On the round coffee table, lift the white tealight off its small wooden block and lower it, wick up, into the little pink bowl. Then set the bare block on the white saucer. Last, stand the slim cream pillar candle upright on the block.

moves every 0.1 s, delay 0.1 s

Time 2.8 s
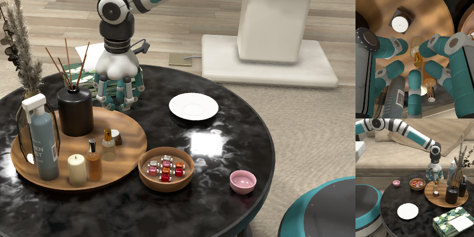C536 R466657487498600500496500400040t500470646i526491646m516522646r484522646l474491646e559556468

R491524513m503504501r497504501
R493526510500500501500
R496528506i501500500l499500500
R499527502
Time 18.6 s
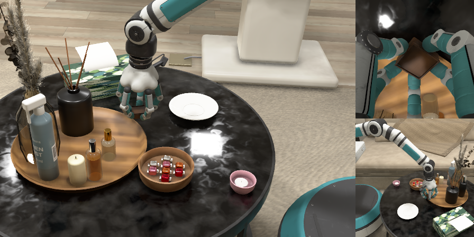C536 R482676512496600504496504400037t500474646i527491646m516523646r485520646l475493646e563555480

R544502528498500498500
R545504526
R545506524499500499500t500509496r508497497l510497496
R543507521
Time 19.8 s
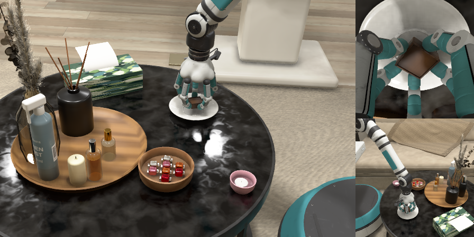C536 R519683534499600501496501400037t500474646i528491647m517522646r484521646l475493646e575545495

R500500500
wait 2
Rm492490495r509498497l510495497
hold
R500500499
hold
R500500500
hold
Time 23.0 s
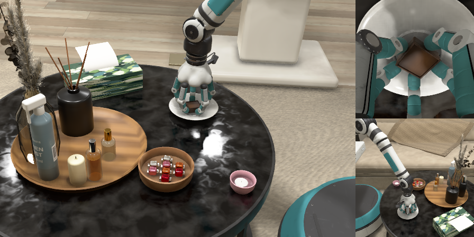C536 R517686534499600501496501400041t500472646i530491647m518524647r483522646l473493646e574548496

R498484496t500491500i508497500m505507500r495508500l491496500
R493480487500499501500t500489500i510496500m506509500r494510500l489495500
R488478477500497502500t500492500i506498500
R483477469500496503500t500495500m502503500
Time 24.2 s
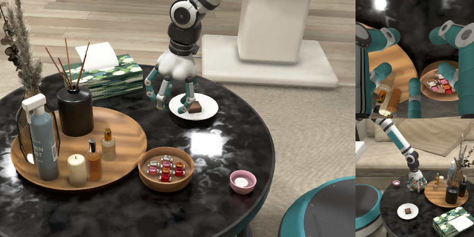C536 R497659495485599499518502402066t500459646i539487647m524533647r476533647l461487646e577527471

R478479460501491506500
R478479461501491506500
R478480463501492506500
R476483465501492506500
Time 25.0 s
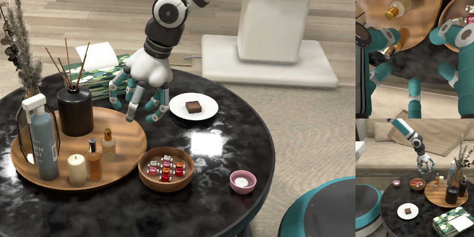C536 R476645463469595497541511409066t500459646i539487647m524533647r476533647l461487646e575525456

R464509484501494505500
R462514488502494505500
R460518491502494505500
R462520492501494504500
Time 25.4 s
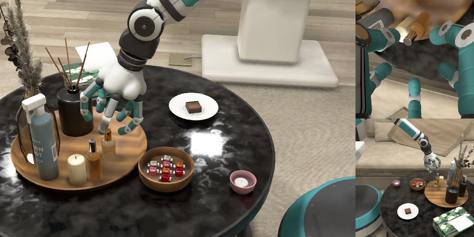C536 R458650455462592496549517414066t500459646i539488647m524533647r476533647l461487646e566537454

R466521494501495504500
R473520496501497504500
R481519498
R490517499
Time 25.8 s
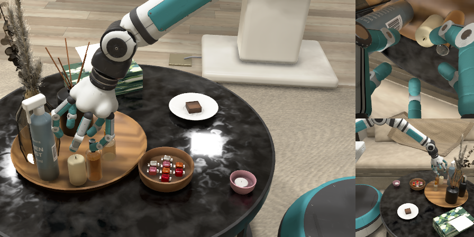C536 R445659452459591495552519417066t500459646i539488647m524533647r476533647l461487646e559551453

R497515500500500501500
R500508501
hold
hold
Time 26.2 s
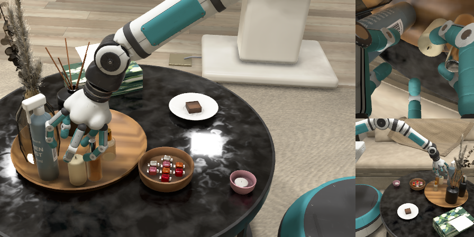C536 R444663451458591495552520417066t500459646i539488647m524533647r476533647l461487646e558555453

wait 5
R501500501
hold
hold
hold
R501506500
R501513501
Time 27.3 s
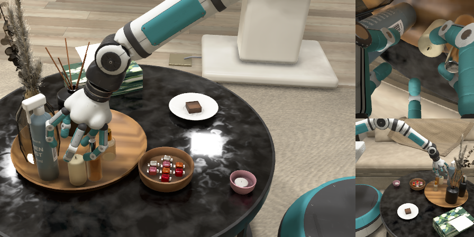C536 R444663452458591495552520417066t500459646i539488647m524533647r476533647l461487646e558555453

R501518501
R501519501
R500517500
R500515500
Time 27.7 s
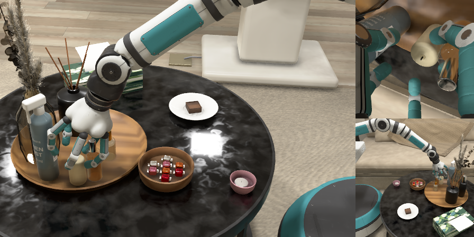C536 R444671452459591495552520417066t500459646i539488647m524533647r476533647l461487646e556560453

R501512500
R501509501
hold
hold
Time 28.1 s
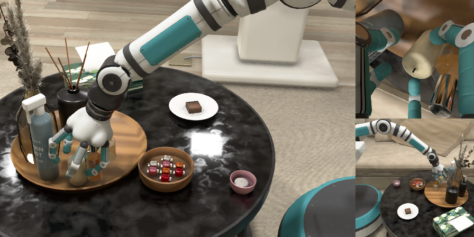C536 R444675452458591495552520417066t500459646i539488647m524533647r476533647l461487646e555563453

R501500500
hold
Rt500501500i498500500m498498500r501499500l501500500
Rt500505500i495501500m497496500r503496500l504501500
Rm497496500
Rt500505500i495502500m497496500r503496500l504502500
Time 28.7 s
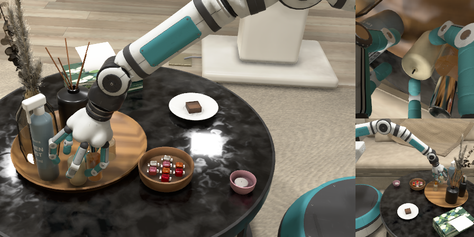C536 R444675452458591495552520417060t500462646i536488647m522531647r478531647l463488646e555563453

Rt500505500i495502500m497496500r503496500l504502500
Rt500505500i495502500m497496500r503496500l504502500
Rt500505500i495502500m496495500r503496500l504501500
Rt500505500i495502500m496495500r503496500l504501500
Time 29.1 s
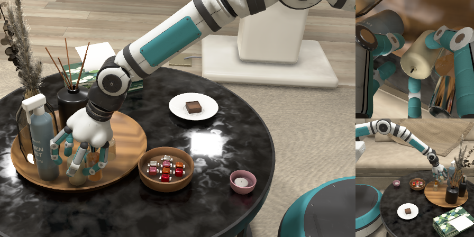C536 R444675452458591495552520417047t500469646i530490647m519526647r481526647l468490646e555563453

Rt500505500i494502500m496495500r503496500l504501500
Rt500505500i494502499m500500499r503496500l504501500
Rt500505500i494502499r503496500l504501500
Rt500499500i499500499r503496500l501500500
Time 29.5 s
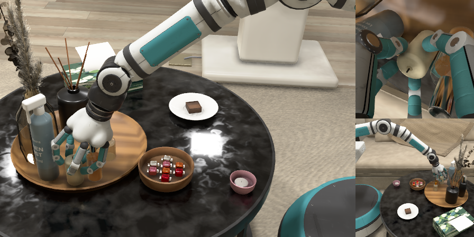C536 R444675452458591495552520417039t500474647i526492647m517524647r484522647l472491647e555563453

Rt500502499i496501498m497495499r502497498l503501499
Rt500505497i491503496m494491497r505493496l508502497
Rt500510496i486505494m492488495r507490494l512504495
hold
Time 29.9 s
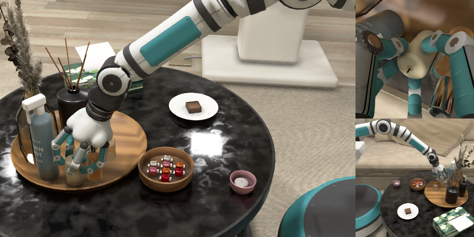C536 R444675452458591495552520417036t500474646i525491647m516522646r485521646l473491646e555563453

hold
hold
R500491500
R499480500
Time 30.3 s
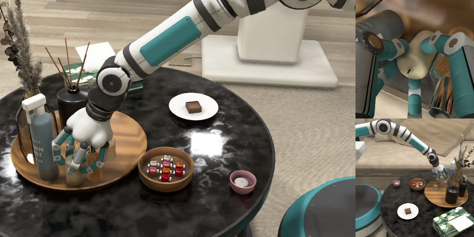C536 R444675452459591495552520417036t500475646i525491647m515522646r485521646l474491646e556562453

R499467499
R500459499
R500454499
R503456500
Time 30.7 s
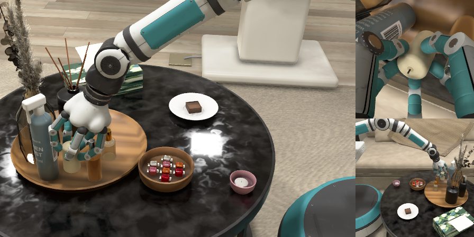C536 R444657451458591495552520417036t500475646i525492647m515522646r485521646l474491646e559551452

R508460501
R513463503500501499500
R520468505500504499500
R527474506499507498500
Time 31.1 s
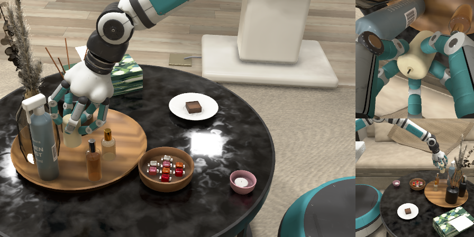C536 R448642452459591496551520416036t500475646i525492647m515522646r485521646l474491646e566537453

R532481508499509497500
R536487510499510497500
R541493513499512497500
R544497517499514497500
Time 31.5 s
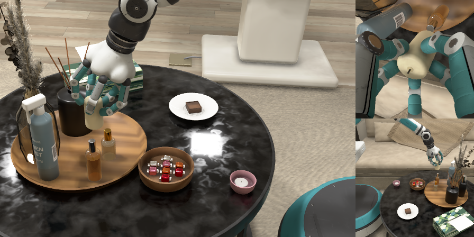C536 R465634457462592501537517409036t500475646i525492647m515522646r485521646l474491646e576524453

R544501523499515497500m494489494r507490494
R542505527499516497500
R538509531499517497500
R533511534499517497500
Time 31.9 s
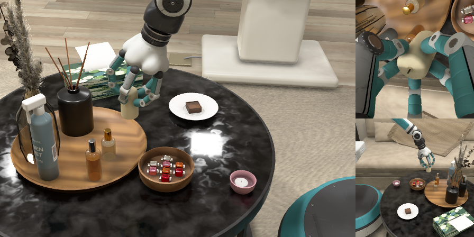C536 R481636468466594508517514403035t500475646i525491647m515522646r485521646l474491646e584516456

R529513536500517497500
R526514537500517498500
R524515538500517499500
R523516539501517499500
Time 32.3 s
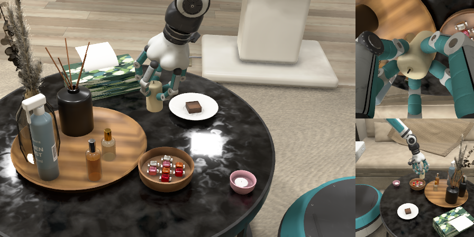C536 R492641484472595515492513401035t500475646i525491647m515522646r485520646l474491646e585516462

R523517539501517499500
R524516540501517499500
R525517541502517500500
R525517542502517500500i489506495m494489495r506490495
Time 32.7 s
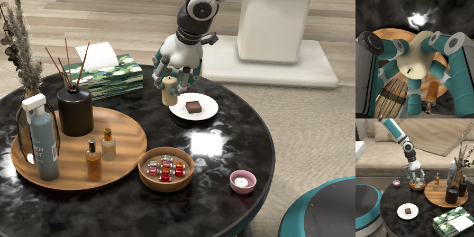C536 R503649505478595524464515408035t500475646i525491647m515522646r485520646l474491646e584518469

R525518542502516500500
R525518542502515501500
R523518538502513501500
R521519534502510501500
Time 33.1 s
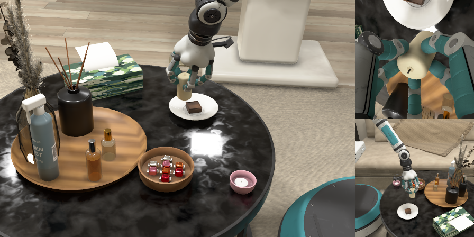C536 R512656522483594529446516418035t500475646i525492647m515522646r485520646l474491646e583522477

R516519527502507501500
R512519520502504500500
R507517510501502500500
R503515503
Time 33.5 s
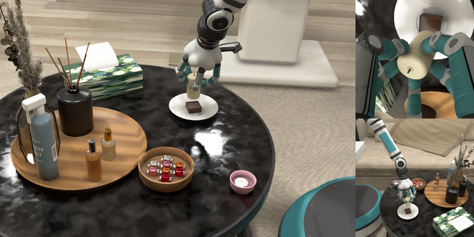C536 R518665533485593533438517423035t500475646i525492647m515522646r485520646l474491646e581527483

R501509500
hold
hold
hold
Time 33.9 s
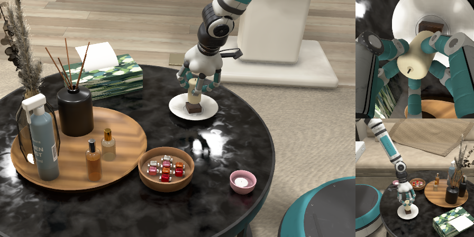C536 R518668533485593533438517424035t500475646i525492647m515522646r485520646l474491646e581528484

Rm495488494l510504495
R500501499
hold
hold
hold
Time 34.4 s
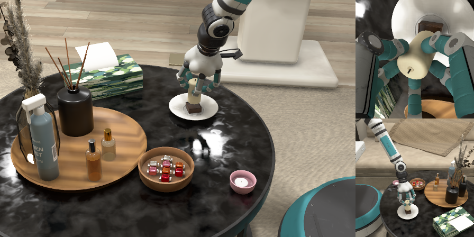C536 R518668533485593533438517424035t500475646i525492647m516522646r485521646l474492646e580528484

R501501500
R501504500
R500506501
R500506501
R501506501
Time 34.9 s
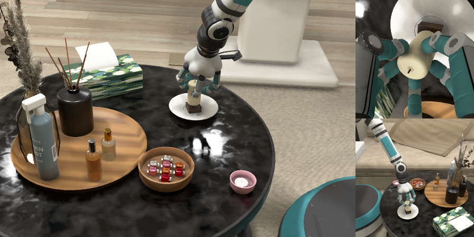C536 R518670533485593533438517424035t500475646i525492647m516522646r485521646l474492646e579530484

R501505500
R501504500
hold
R501502500
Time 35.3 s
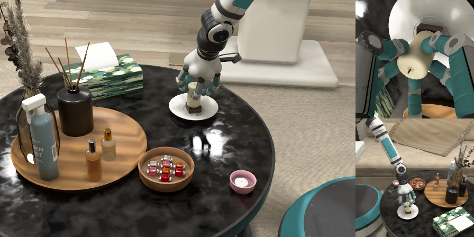C536 R518671534485593533438517424035t500475646i525492647m516522646r485520646l474492646e579531485

Ri488505494m494488494r505490495l509504496
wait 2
Rt500506498i492504497m496491496r504493497l506503498
Rt500502499i498501499m499497499r501498499l502501499
Rt500499500i501500500m500501500r500501500l499500500
Rm500501500
Rt500499500i501500500m501500500r499500500
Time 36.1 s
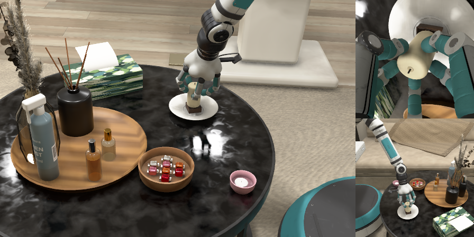C536 R518671534485593533438517424039t500473647i527491647m516523646r484522646l473491646e579531485

Rt500499500m501500500r499501500l499500500
Rt500497500i503499500m502502500r498503500l497499500
Rt500492500i508498500m505506500r495506500l492498500
Rt500489500i510497499m507509500r494508500l490497500
Rt500489500i510497499m506509500r494508500l490497500
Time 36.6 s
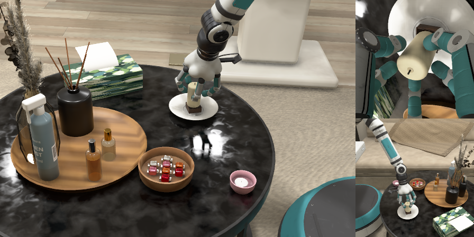C536 R518672534485593533438517424056t500464647i534489646m522530646r479528646l465489646e579531485

Ri506498500m504505500r496506500
Rl498499500
R501498500
R501491499
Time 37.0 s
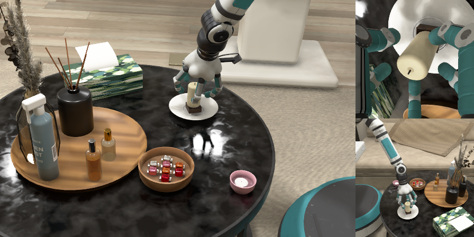C536 R518671534485593533438517424066t500459647i538487647m524533646r476533646l461487646e579531485

R501481499
R501470499
R504464497l500500501
R511465492
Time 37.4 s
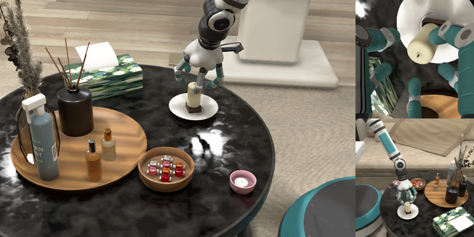C536 R519659533485593533438517424066t500459647i538487647m524533646r476533646l461487646e585523482

R517469488
R520475486
R520480486
R517485487
